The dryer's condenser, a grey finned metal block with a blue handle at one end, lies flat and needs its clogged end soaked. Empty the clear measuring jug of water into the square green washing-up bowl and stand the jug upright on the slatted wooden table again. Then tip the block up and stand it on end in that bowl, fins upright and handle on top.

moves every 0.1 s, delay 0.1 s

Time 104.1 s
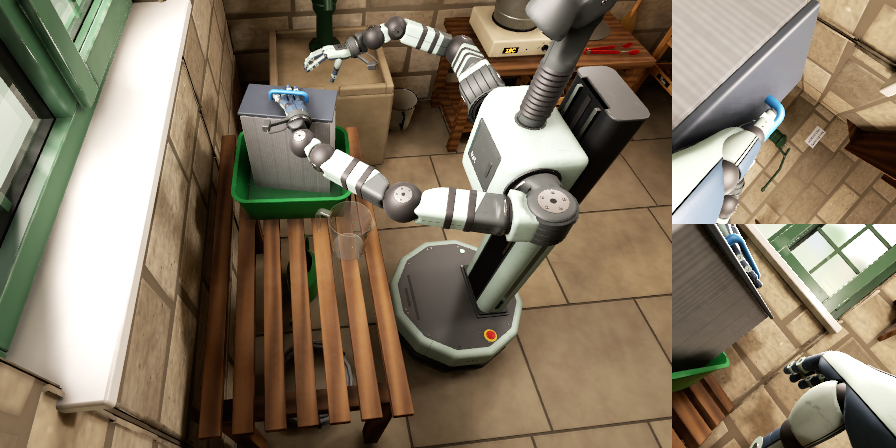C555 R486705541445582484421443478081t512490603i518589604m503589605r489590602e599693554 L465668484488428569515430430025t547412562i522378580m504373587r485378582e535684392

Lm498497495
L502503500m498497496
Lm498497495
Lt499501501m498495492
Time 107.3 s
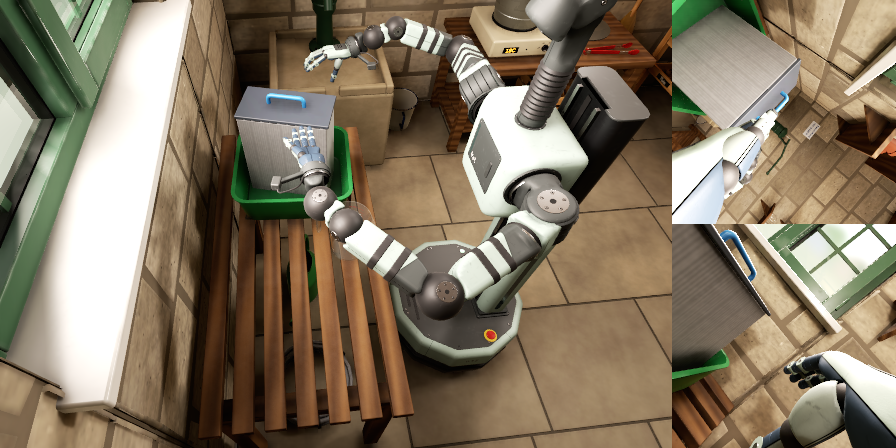C555 R486705541445582484421443478081t512490603i518589604m503589605r489590602e599693554 L477654425488429569514430430025t547413563i522380582m504371585r485378582e546684334

hold
hold
L502501499
hold
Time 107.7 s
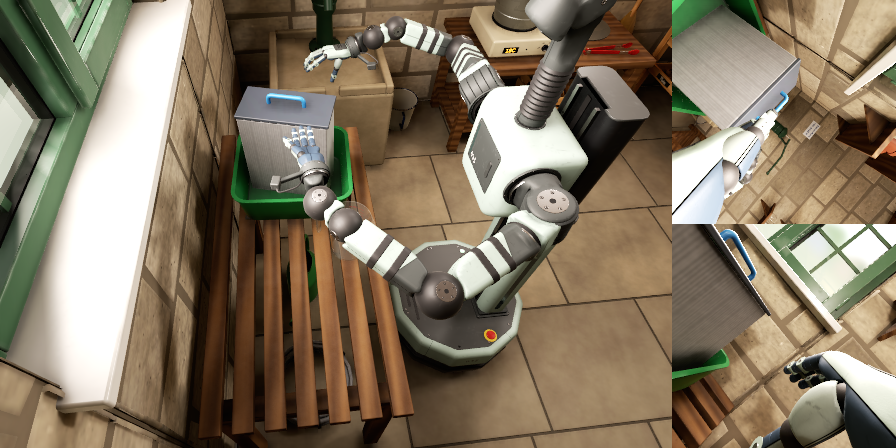C555 R486705541445582484421443478081t512490603i518589604m503589605r489590602e599693554 L477654425488428569514430430025t547413563i522380582m504371585r485378582e546684334

hold
L501501499
hold
hold
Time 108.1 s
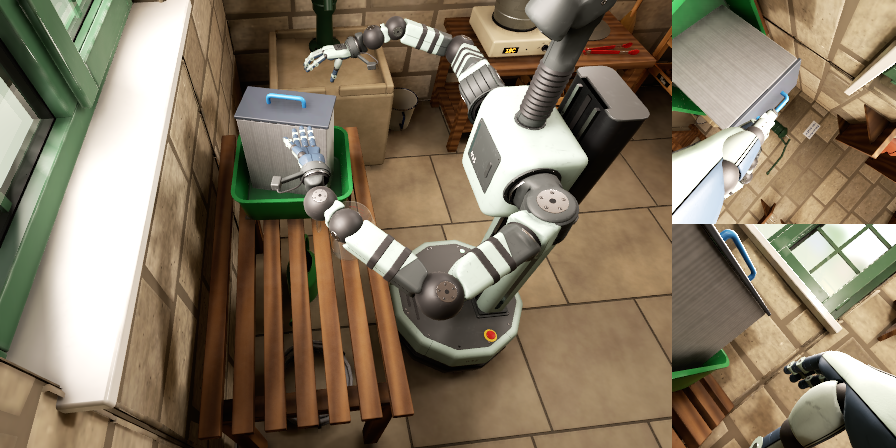C555 R486705541445582484421443478081t512490603i518589604m503589605r489590602e599693554 L478654425488428569514430430025t547413563i522380582m504371585r485378582e546684334

hold
hold
hold
hold
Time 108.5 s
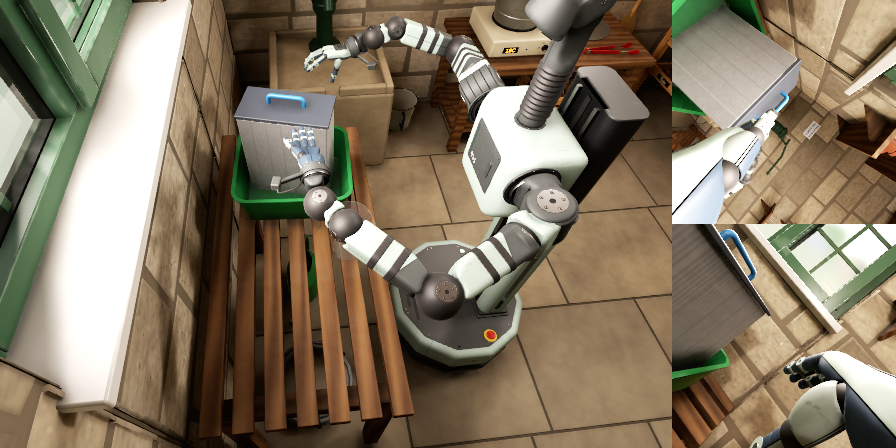C555 R486705541445582484421443478081t512490603i518589604m503589605r489590602e599693554 L478655425488429569514430430025t547413563i522380582m504371585r485378582e546684334

hold
hold
hold
hold
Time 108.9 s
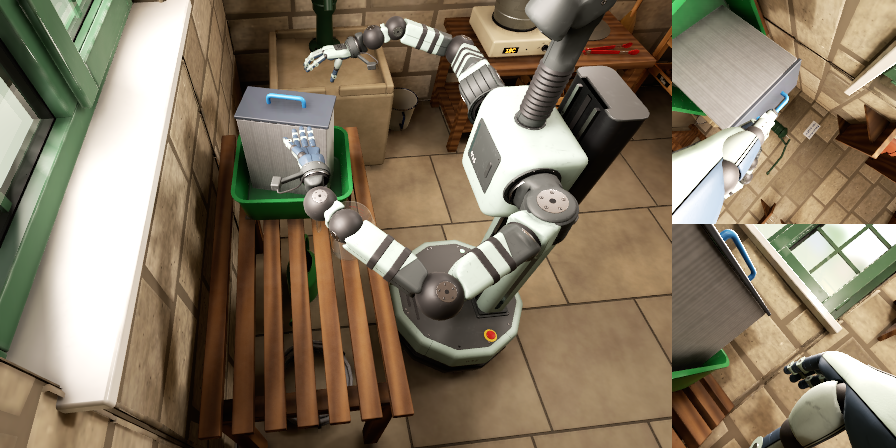C555 R486705541445582484421443478081t512490603i518589604m503589605r489590602e599693554 L477655425488429569514430430025t547413563i522380582m504371585r485378582e546684334

hold
hold
hold
hold
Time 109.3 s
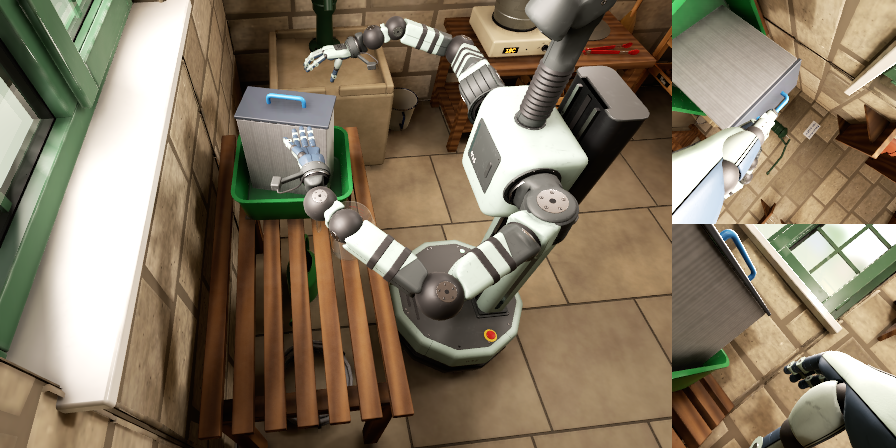C555 R486705541445582484421443478081t512490603i518589604m503589605r489590602e599693554 L478655425488429569514430430025t547413563i522380582m504371585r485378582e546684334

hold
hold
hold
hold
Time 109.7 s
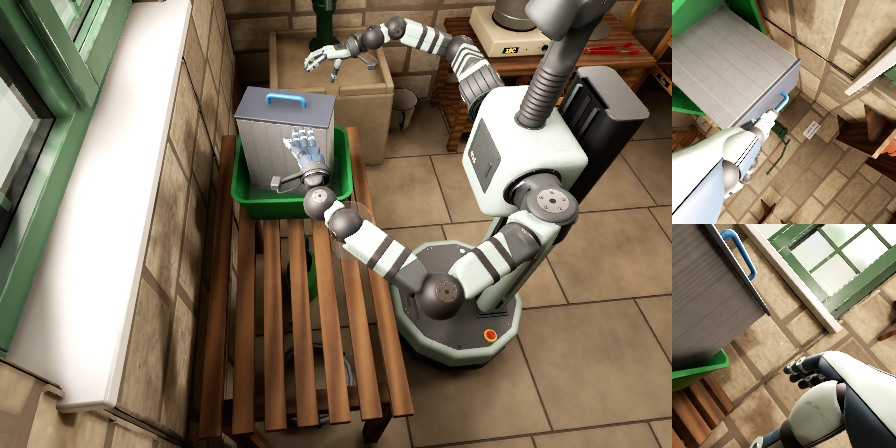C555 R486705541445582484421443478081t512490603i518589604m503589605r489590602e599693554 L478655425488429569514430430025t547413563i522380582m504371585r485378582e546684334

hold
hold
hold
hold
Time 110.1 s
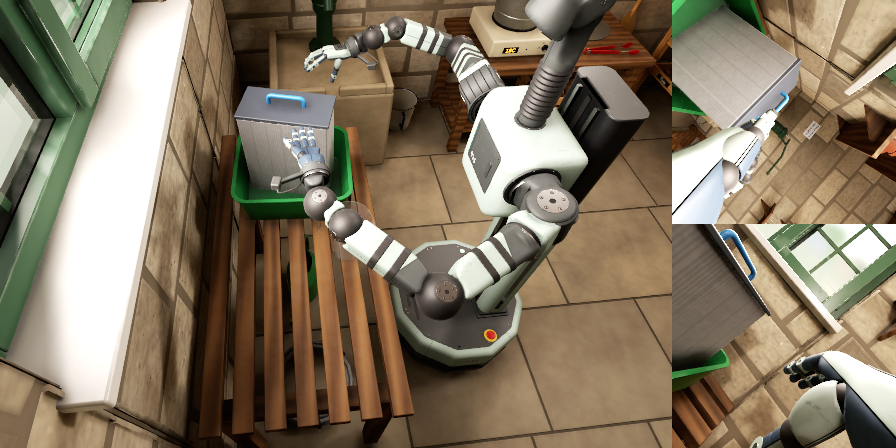C555 R486705541445582484421443478081t512490603i518589604m503589605r489590602e599693554 L478655425488429569514430430025t547413563i522380582m504371585r485378582e546684334

hold
hold
hold
hold
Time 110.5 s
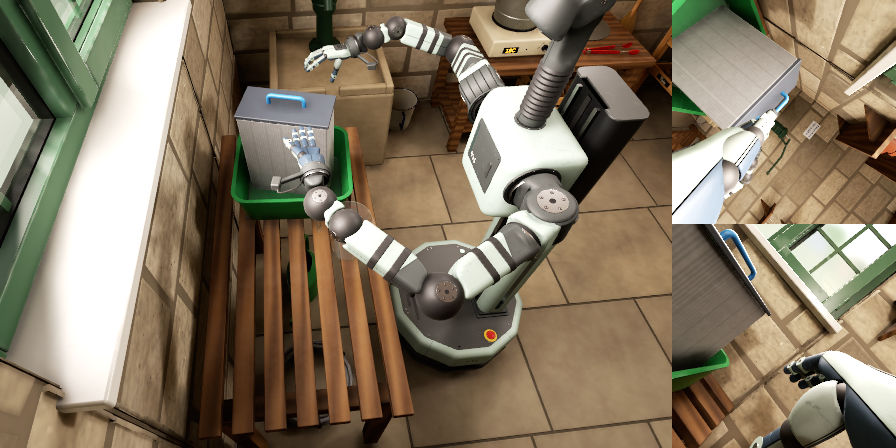C555 R486705541445582484421443478081t512490603i518589604m503589605r489590602e599693554 L478655425488429569514430430025t547413563i522380582m504371585r485378582e546684334

hold
hold
hold
hold
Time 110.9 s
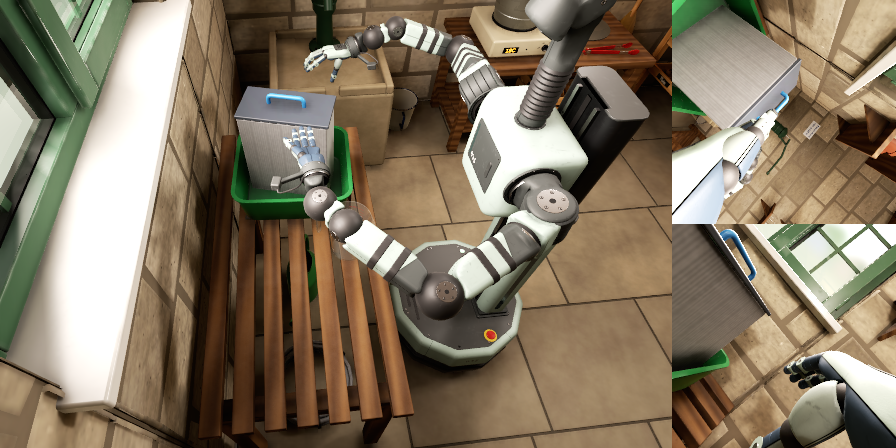C555 R486705541445582484421443478081t512490603i518589604m503589605r489590602e599693554 L478655425488429569514430430025t547413563i522380582m504371585r485378582e546684334

hold
hold
hold
hold
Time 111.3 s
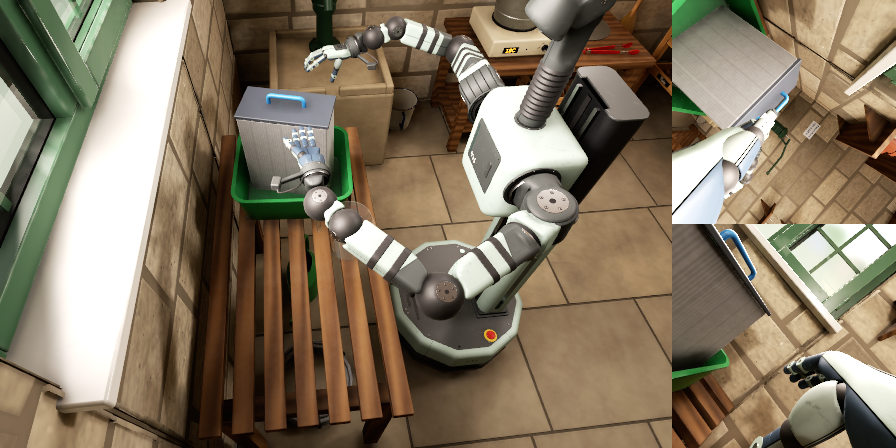C555 R486705541445582484421443478081t512490603i518589604m503589605r489590602e599693554 L478655425488429569514430430025t547413563i522380582m504371585r485378582e546684334

hold
hold
hold
hold
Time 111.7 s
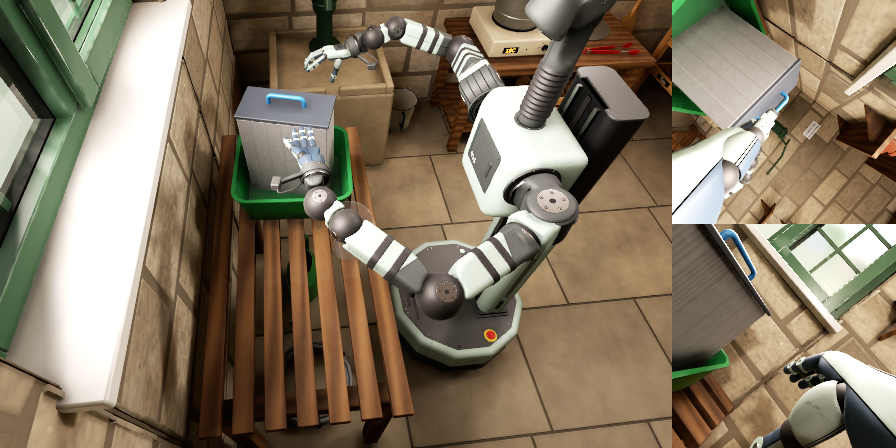C555 R486705541445582484421443478081t512490603i518589604m503589605r489590602e599693554 L478655425488429569514430430025t547413563i522380582m504371585r485378582e546684334

hold
hold
hold
hold
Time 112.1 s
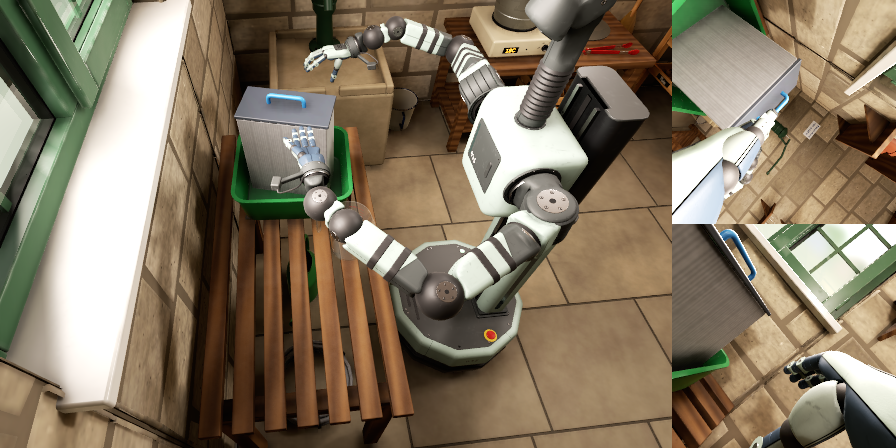C555 R486705541445582484421443478081t512490603i518589604m503589605r489590602e599693554 L478655425488429569514430430025t547413563i522380582m504371585r485378582e546684334

hold
hold
hold
hold
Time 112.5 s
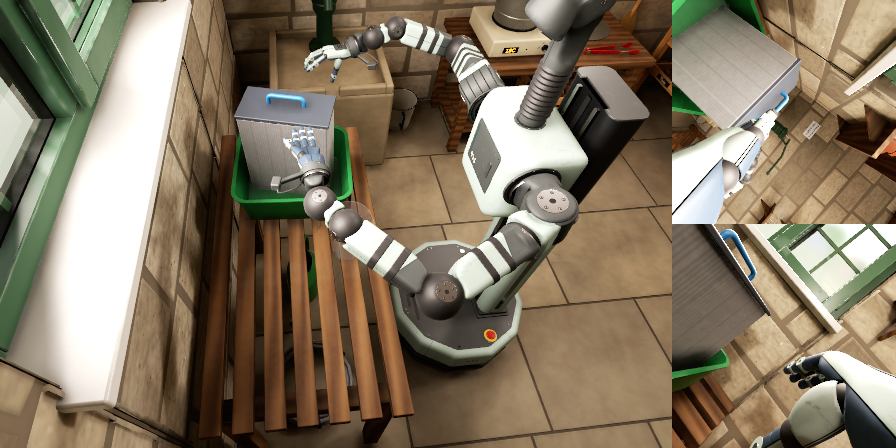C555 R486705541445582484421443478081t512490603i518589604m503589605r489590602e599693554 L478655425488429569514430430025t547413563i522380582m504371585r485378582e546684334

hold
hold
hold
hold
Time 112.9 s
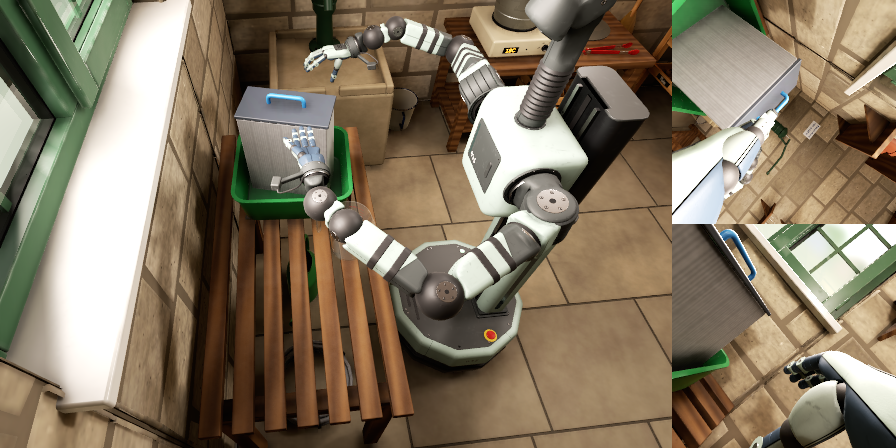C555 R486705541445582484421443478081t512490603i518589604m503589605r489590602e599693554 L478655425488429569514430430025t547413563i522380582m504371585r485378582e546684334

hold
hold
hold
hold
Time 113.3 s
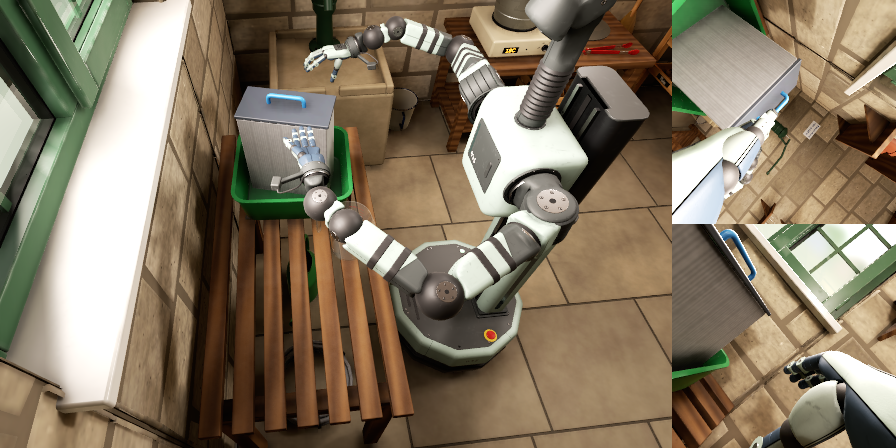C555 R486705541445582484421443478081t512490603i518589604m503589605r489590602e599693554 L478655425488429569514430430025t547413563i522380582m504371585r485378582e546684334

hold
hold
hold
hold
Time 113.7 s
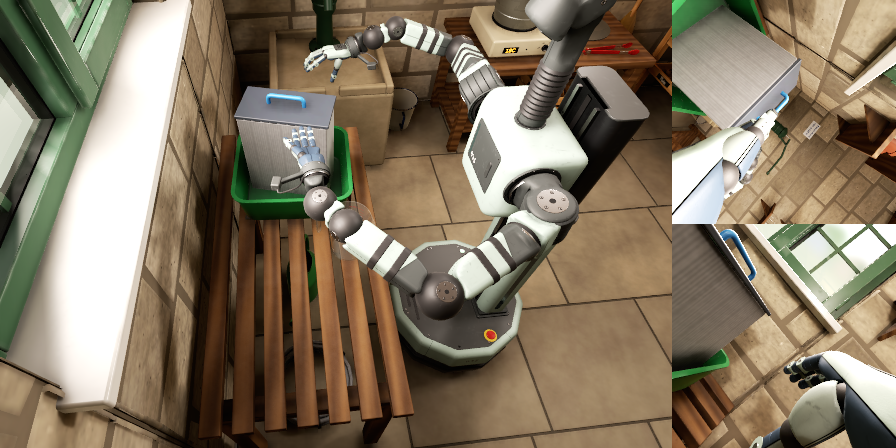C555 R486705541445582484421443478081t512490603i518589604m503589605r489590602e599693554 L478655425488429569514430430025t547413563i522380582m504371585r485378582e546684334

hold
hold
hold
hold
